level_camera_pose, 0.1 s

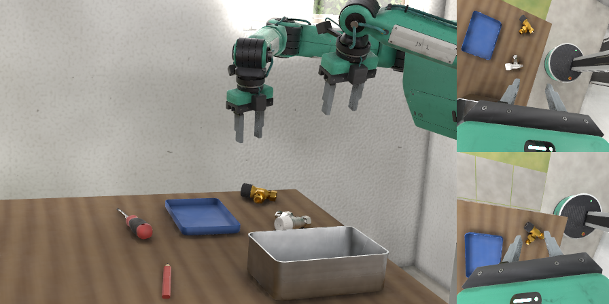R 73 399 1835, 4 99 16, 79 -13 59, 48. L 251 271 1586, -5 94 35, 90 -11 42, 56. Camera 558, 1 24 97, 100 -6 0
R518600709504599516579487559048 L563568646495594535590489542056

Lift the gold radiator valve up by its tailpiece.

R522606697504598520597491524048 L561567645493590544600506504056
